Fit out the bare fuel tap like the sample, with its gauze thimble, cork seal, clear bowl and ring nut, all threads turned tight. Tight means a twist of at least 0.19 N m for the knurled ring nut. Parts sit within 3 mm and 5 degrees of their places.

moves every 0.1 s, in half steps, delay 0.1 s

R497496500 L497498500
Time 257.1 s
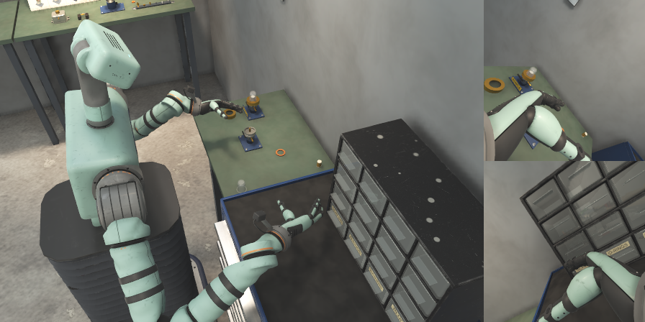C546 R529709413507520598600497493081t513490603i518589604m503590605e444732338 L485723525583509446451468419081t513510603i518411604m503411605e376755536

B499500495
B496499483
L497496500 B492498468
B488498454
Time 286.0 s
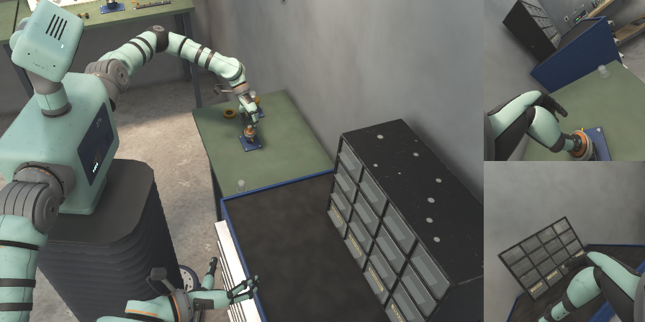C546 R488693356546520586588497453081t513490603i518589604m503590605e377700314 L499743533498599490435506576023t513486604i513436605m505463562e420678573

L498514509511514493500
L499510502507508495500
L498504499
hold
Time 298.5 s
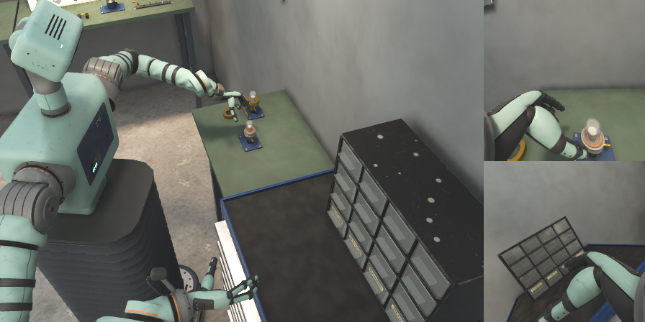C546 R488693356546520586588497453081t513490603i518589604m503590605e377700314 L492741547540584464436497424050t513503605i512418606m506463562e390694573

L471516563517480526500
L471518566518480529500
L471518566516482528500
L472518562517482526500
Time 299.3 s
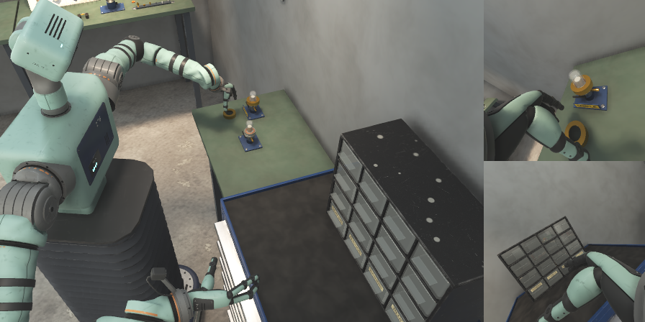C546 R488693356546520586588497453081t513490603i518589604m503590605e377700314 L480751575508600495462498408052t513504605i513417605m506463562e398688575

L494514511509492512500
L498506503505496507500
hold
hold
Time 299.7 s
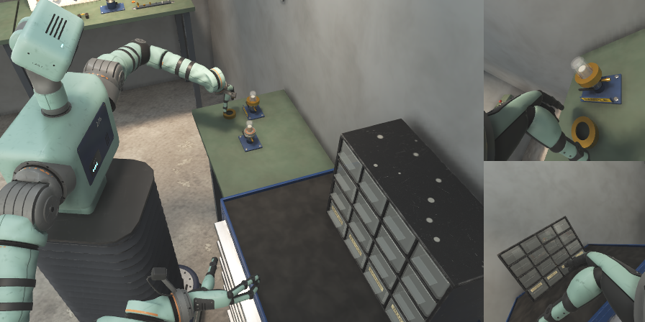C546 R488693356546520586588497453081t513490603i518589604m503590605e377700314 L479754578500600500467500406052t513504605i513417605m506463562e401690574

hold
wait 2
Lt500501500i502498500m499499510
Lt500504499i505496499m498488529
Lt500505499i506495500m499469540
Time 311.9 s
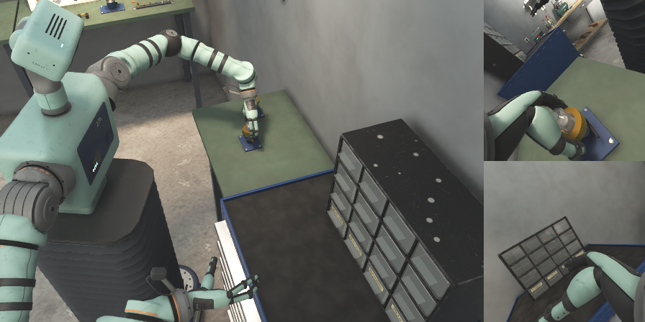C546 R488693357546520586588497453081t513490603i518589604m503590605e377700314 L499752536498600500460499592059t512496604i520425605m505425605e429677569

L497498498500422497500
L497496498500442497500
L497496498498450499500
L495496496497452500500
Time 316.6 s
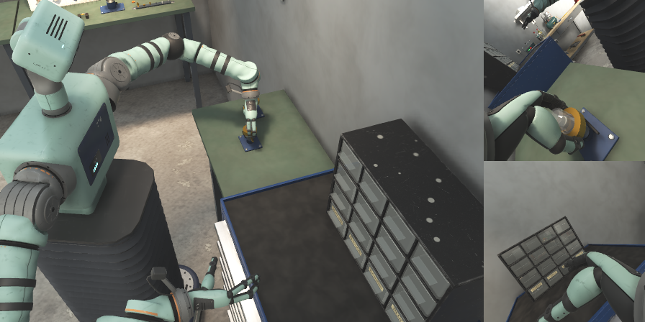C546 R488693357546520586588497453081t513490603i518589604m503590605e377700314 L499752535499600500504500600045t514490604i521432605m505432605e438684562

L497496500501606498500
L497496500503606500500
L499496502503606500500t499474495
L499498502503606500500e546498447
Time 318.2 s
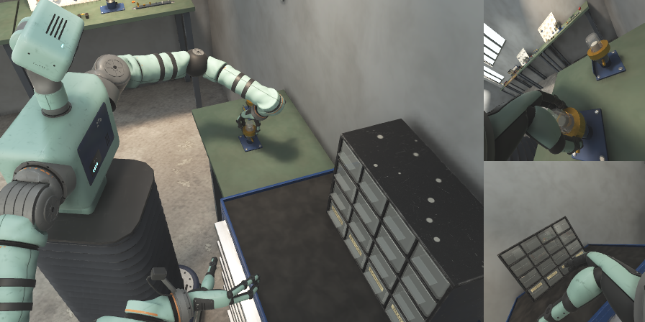C546 R488693356546520586588497453081t513490603i518589604m503590605e377700314 L499752535501600501583500444046t513490604i521431605m505431605e454686547

L500496500500490500500t500502500i500499500m500499500
L499498502500472500500t500502500i500499500m500499500
L499498502502450501500t500503500i500498500m500499500
L497498500502424501500t500506500i499494500m500494500
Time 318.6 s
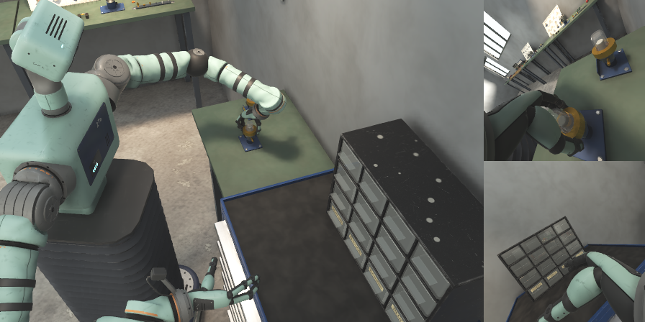C546 R488693356546520586588497453081t513490603i518589604m503590605e377700314 L499752535500600501591500459051t512492605i521429605m505429605e456685545

L498496499501406498500i499496500m500494500
L499496502501400498500t500503500m500496500
L498496503500398500500m500500499
L496496502498398499500m500501500
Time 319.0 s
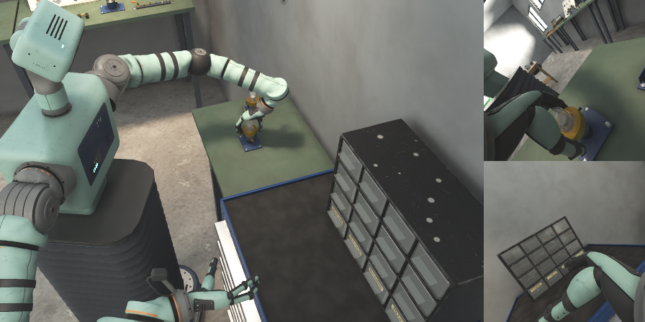C546 R488693356546520586588497453081t513490603i518589604m503590605e376700314 L499752535499600502596500529060t512497605i520425605m505423606e455684546

L496498502498398499500m500501500
L496498502498398499500e448512553
L497496500500398500500
L497496500500398500500
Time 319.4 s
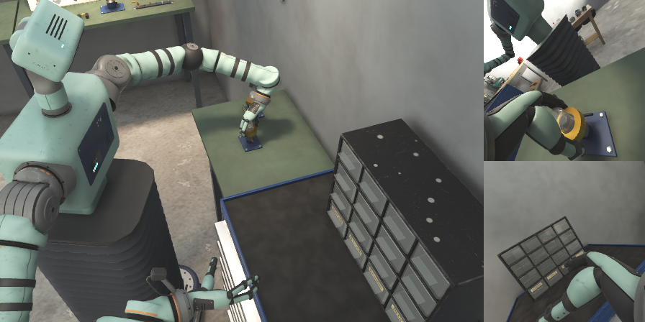C546 R488693356546520586588497453081t513490603i518589604m503590605e376700314 L499752535498600501546500589060t512497605i520425605m505424605e444684558

L496498502498400499500
L496498502498400499500
L497496500498398499500
L497498500501398498500
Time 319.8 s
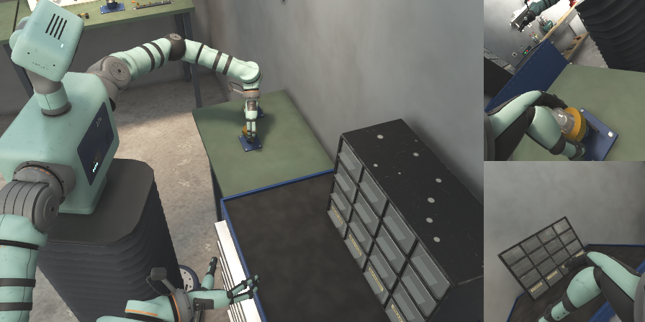C546 R488693356546520586588497453081t513490603i518589604m503590605e377700314 L499752536498600500480500598060t512497605i520425605m505424605e432681567

L496498499501402498500
L495498496501420498500
L495496496500440497500
L497496498498448499500
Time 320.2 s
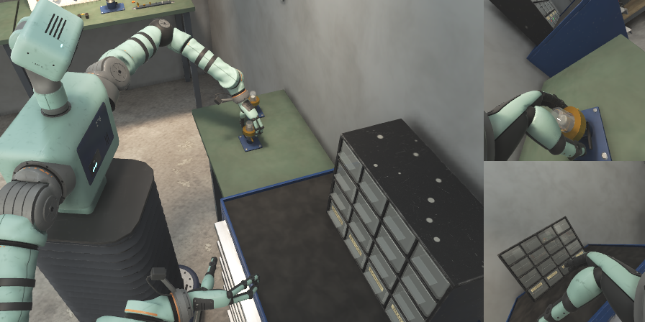C546 R488693356546520586588497453081t513490603i518589604m503590605e377700314 L499752536499600500417499556060t512497605i520425605m505424605e424667572

L497498498499448502500
L497498498500436500500e478532508
L500496500501422498500
L500494503501412498500
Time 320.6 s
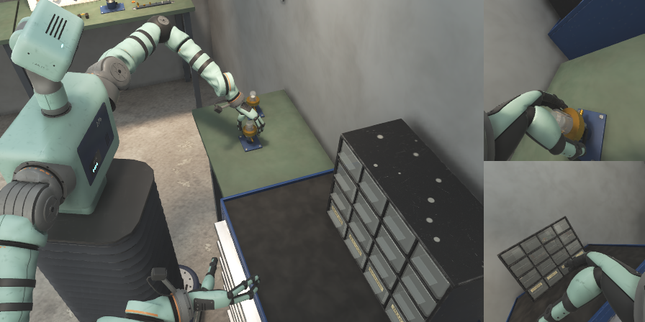C546 R488693356546520586588497453081t513490603i518589604m503590605e377700314 L499752535499600498401499514060t512497605i520425605m505424605e422672573

L502494501501404498500
L500498500501398498500
L500498500501396498500
L497498500503406500500
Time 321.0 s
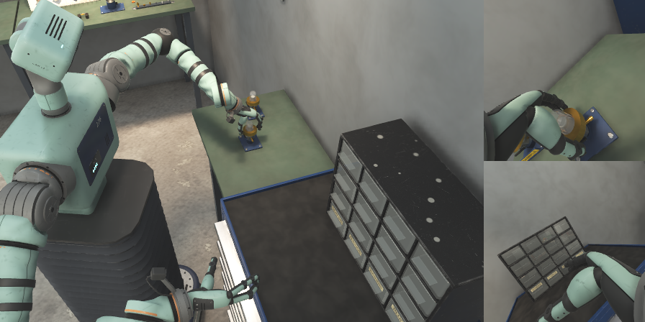C546 R488693356546520586588497453081t513490603i518589604m503590605e377700314 L499752535501600498418500443060t512497605i520425605m505424605e427684569

L498496499502426501500
L498496499502452501500
hold
L497498500502496501500
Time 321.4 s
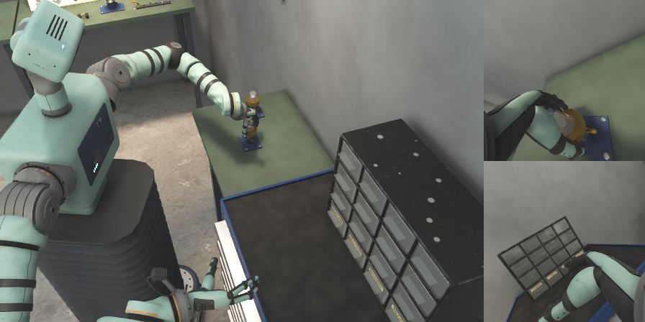C546 R488693356546520586588497453081t513490603i518589604m503590605e377700314 L499752535502600499452500412060t512497605i520425605m505424605e433689564

hold
hold
Lt501495500i500505500m500505500
hold
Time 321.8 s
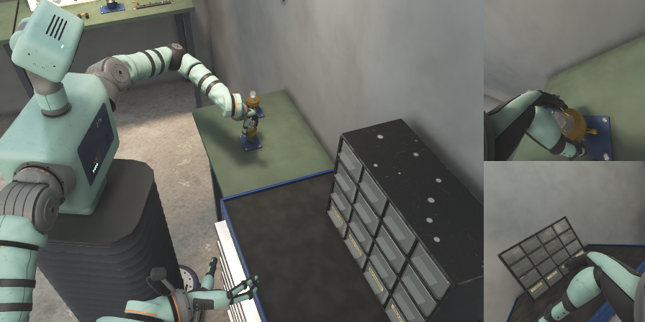C546 R488693356546520586588497453081t513490603i518589604m503590605e377700314 L499752535502600500453501412058t512496605i520426605m505425605e434690564

Li500505500m500505500
Lt500496500i500505500m500505500
Lt500496500i500505500m500505500
Lt500501500i500505500m500502500
Lt500495500i500502500m500502499
Lt501485499i499506500m500506499
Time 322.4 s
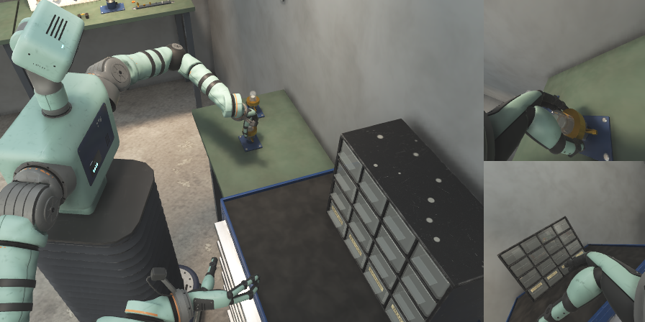C546 R488693356546520586588497453081t513490603i518589604m503590605e377700314 L499752536502600500453501412048t513493605i520432605m505431605e434690564

Lt501475496i499510498m500511497
Lt501475495i499511498m500511497
L497498500500512500500t501474495i499513498m500513497
L497496500500536500500
L499496502500562500500
L499498502498586499500
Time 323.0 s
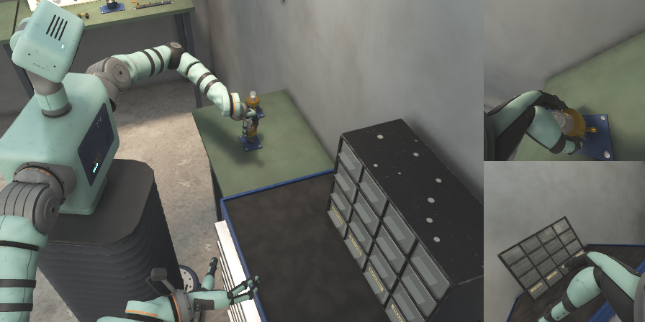C546 R488693356546520586588497453081t513490603i518589604m503590605e377700314 L499752535501600500437500422045t513490605i520433605m505432605e429687567

L496498502498600499500
L497498500500606500500e465436526
L499498502500600500500
L497498500497586500500
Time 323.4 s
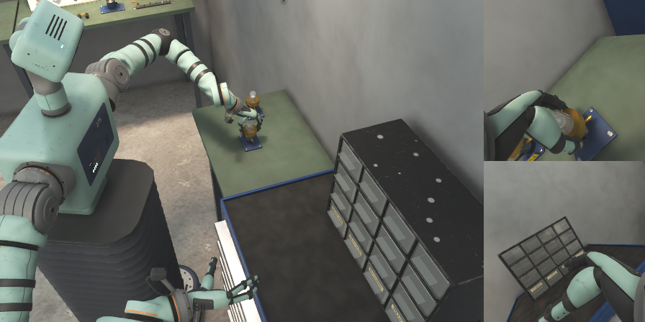C546 R488693356546520586588497453081t513490603i518589604m503590605e377700314 L499752535500600499403500476045t513490605i521433605m505432605e423677572

L497498500497578500500
L496498502498570499500e517462495
L498498503500560500500
L500498503500554500500e504512498
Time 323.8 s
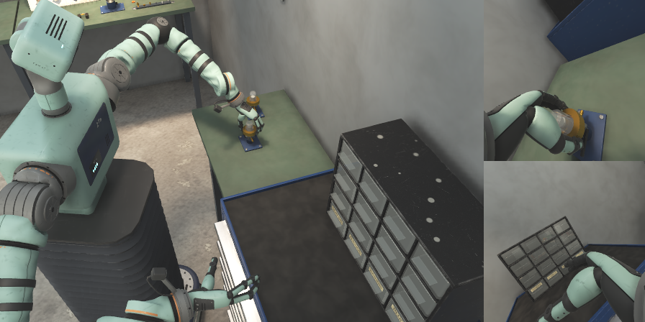C546 R488693356546520586588497453081t513490603i518589604m503590605e377700314 L499752535499600499409500541045t513490605i521433605m505432605e424667572

L499498502500556500500
L499498502500574500500
L499498502498594499500
L499496502497604500500
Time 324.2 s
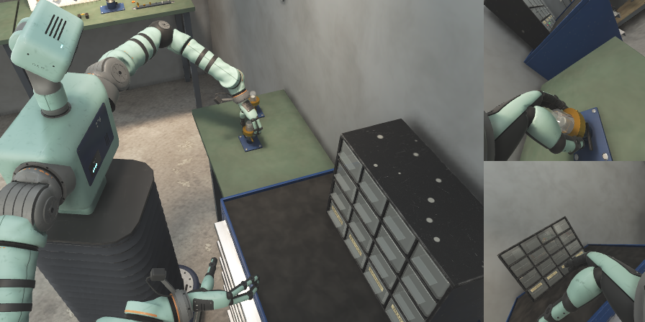C546 R488693356546520586588497453081t513490603i518589604m503590605e377700314 L499752535499600500441499581045t514490605i521433605m506432605e426677571

L500496500497606500500
L500498500500604500500
L500496500500606500500
L500496500500606500500
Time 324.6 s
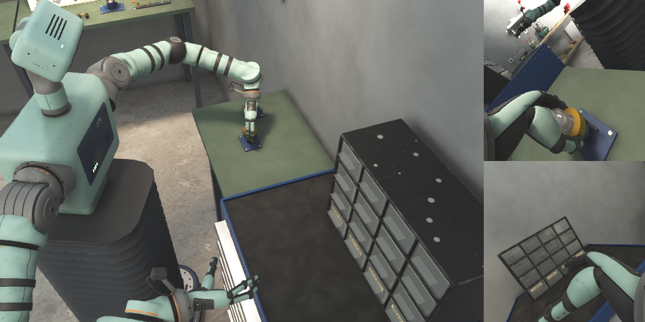C546 R488693356546520586588497453081t513490603i518589604m503590605e377700314 L499752535499600500506500600045t515490605i521432605m506432605e436685564

L500498500501604498500
L500498500503604500500e561500438
L500496500503606500500t498475495i498514498
L500496500502606501500
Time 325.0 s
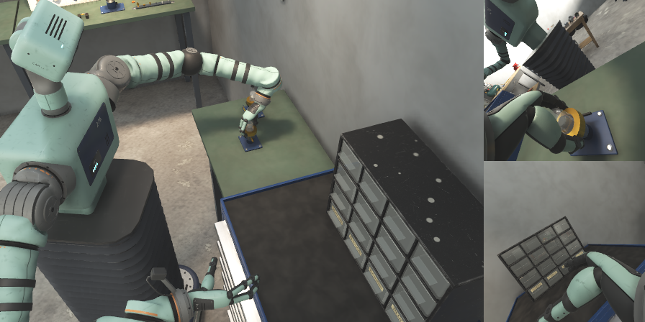C546 R488693356546520586588497453081t513490603i518589604m503590605e377700314 L499752536500600501582500557045t515490605i521432605m506432605e452688548

L500498500502606501500e523496470
L500498500503606500500
L500496500503604500500e501496498
L500496497500586500500e498494506
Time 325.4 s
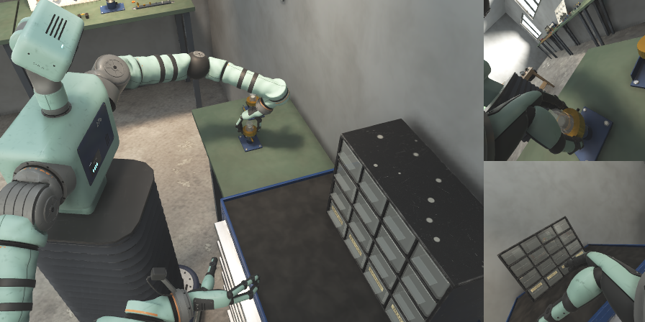C546 R488693356546520586588497453081t513490603i518589604m503590605e377700314 L499752536500600501598500481045t513490605i520432605m506432605e455687545

L498498499500566500500
L498496499501538498500
hold
hold
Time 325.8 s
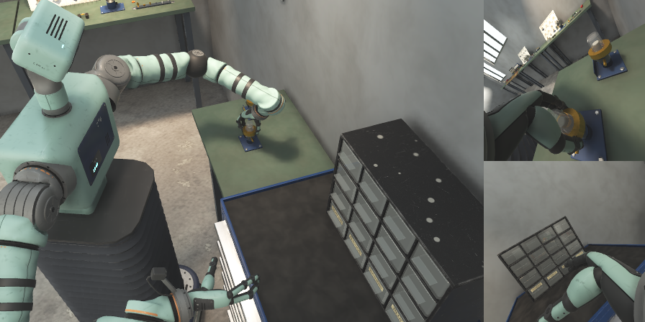C546 R488693356546520586588497453081t513490603i518589604m503590605e377700314 L499752536501600501583500444045t513490605i521432605m506432605e454687547

Lt500480497i499511499m500511498
L498496499500496500500t500492500i499504500m500504500
L498496499500494500500t500501500i500499500m500499500
L498498499500488500500t500501500i500499500m500499500
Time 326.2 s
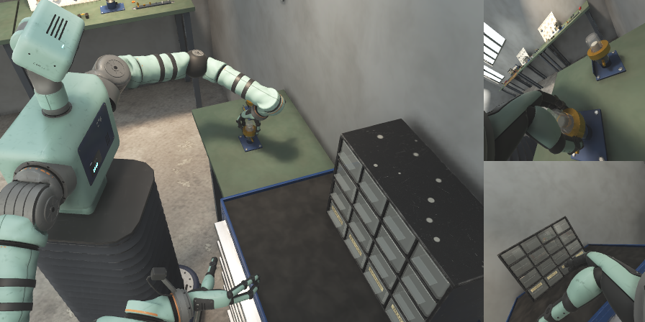C546 R488693356546520586588497453081t513490603i518589604m503590605e377700314 L499752536501600501584500445047t513491605i521432605m506431606e454687547

L498498499501470498500t500501500i500498500m500498500
L500496500503450500500t500502500i500498500m500498500
L500496500500426500500t500505500i500495500m500496500
L498498499500406500500t500505500i499494500m500494500
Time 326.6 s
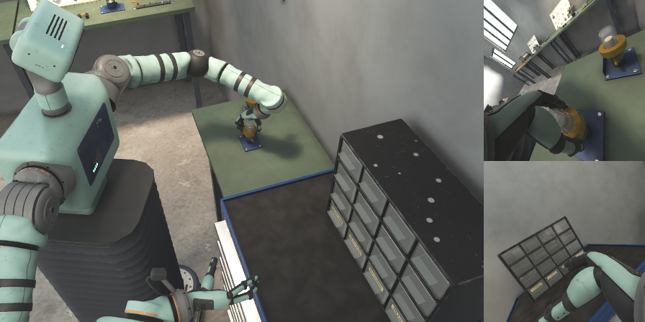C546 R488693356546520586588497453081t513490603i518589604m503590605e377700314 L499752535500600502596500472052t513493605i521429605m506428606e456685545

L499498502500400500500i499496500m500497500
L498496503500398500500t500501500i499499500
L496496502500398500500
L496496502498398499500
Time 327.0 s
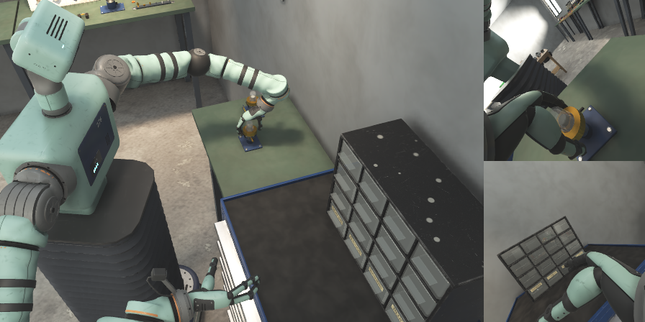C546 R488693356546520586588497453081t513490603i518589604m503590605e376700314 L499752535499600502588500547060t513497605i520424606m506424606e453685549

L496498502498398499500
L497496500500398500500
L497496500500398500500
L497496500498398499500
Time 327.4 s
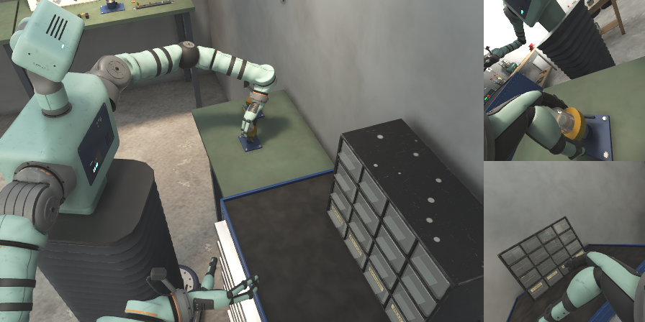C546 R488693356546520586588497453081t513490603i518589604m503590605e377700314 L499752535498600501528499596060t513497605i520425606m506424606e440683561

L497498500498398499500
L496498499498400499500
L496498499501398498500
L496498499501402498500
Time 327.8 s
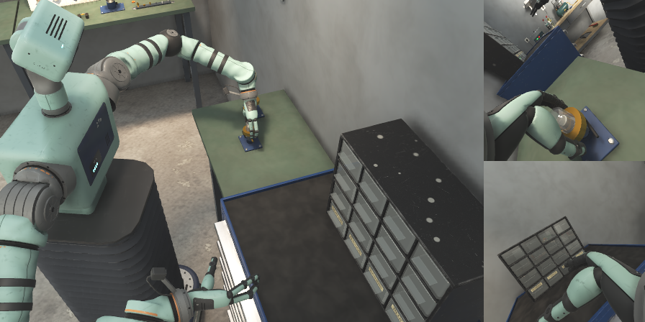C546 R488693357546520586588497453081t513490603i518589604m503590605e377700314 L499752536498600500452499588060t513497605i520425606m506424606e427674571

L496496499500422497500
L497496498500442497500
L497498498500452500500
L495498496499454502500
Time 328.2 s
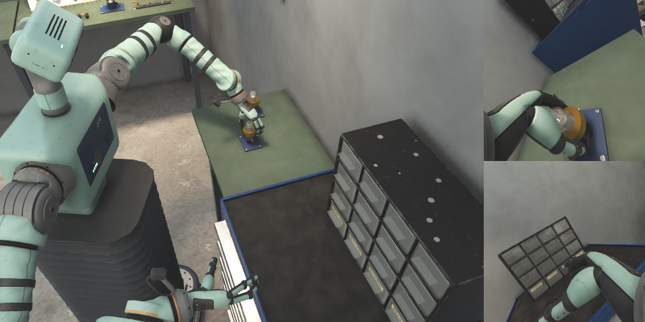C546 R488693356546520586588497453081t513490603i518589604m503590605e377700314 L499752536499600499413500549060t513497605i520425606m506424606e425665571

L497498498500444500500e482528506
L497496500501428498500
L500494503500418497500
L502496501500408497500
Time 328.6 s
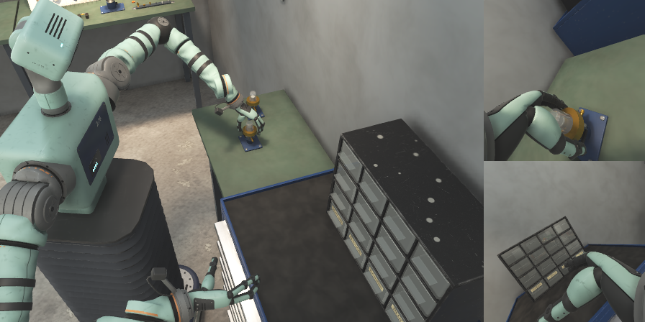C546 R488693356546520586588497453081t513490603i518589604m503590605e377700314 L499752535499600499400499504060t513497605i520425606m506424606e422672572

L502498501501400498500
L502496501503396500500
L498496499502400501500
L497498498502420501500
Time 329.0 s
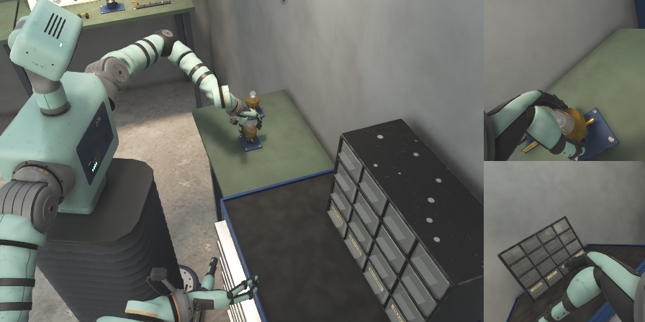C546 R488693356546520586588497453081t513490603i518589604m503590605e377700314 L499752536502600498419500442060t513497605i520425606m506424606e427681569

L496498499502442501500
L496496499502468501500
hold
hold
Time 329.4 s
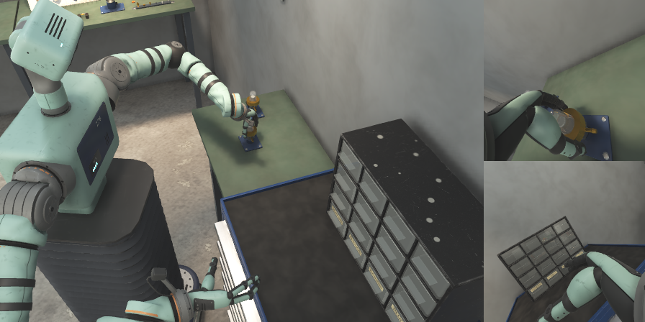C546 R488693356546520586588497453081t513490603i518589604m503590605e377700314 L499752535502600499453500412060t513497605i520425606m506424606e434688564

L500498500
Lt500496500i500504500m500505500
hold
L497498500i500504500m500505500
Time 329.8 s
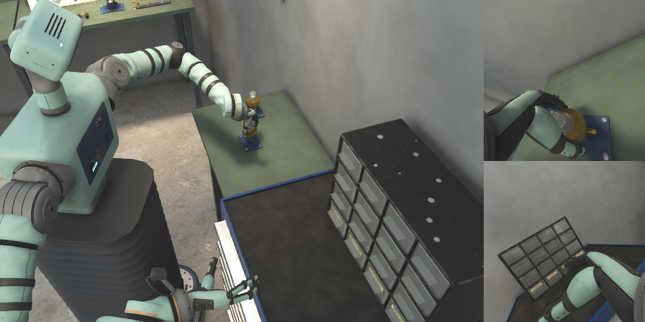C546 R488693356546520586588497453081t513490603i518589604m503590605e377700314 L499752535502600500453500412056t513495605i520426606m506427606e434688563

Lt500496500i500504500m500505500
Lt500496500i500504500m500505500
Li500505500m500500499
Lt500501500i500499500m500501500
Lt500491500i500504500m499506499
Lt501481498i499508499m499511498
Lt501475496i499512499m499513497
L497498500500514500500
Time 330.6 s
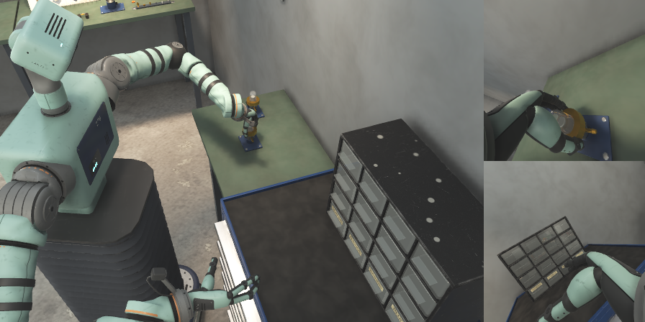C546 R488693356546520586588497453081t513490603i518589604m503590605e377700314 L499752535502600500453500412046t513490605i520432605m505431605e434688563

L497498500500536500500t502475495i499513498m500515497e484480518
L499496502500562500500t501475495
L499498502498586499500
L499498502498598499500
